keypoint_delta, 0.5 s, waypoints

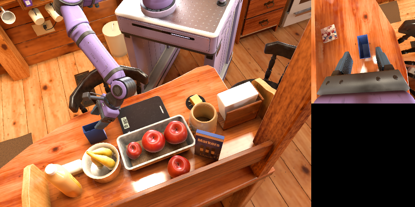R -307 915 563, -66 71 -24, -35 0 94, 62. Camera 1062, -7 82 56, 100 8 0

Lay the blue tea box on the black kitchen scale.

R468563491499500499499500499
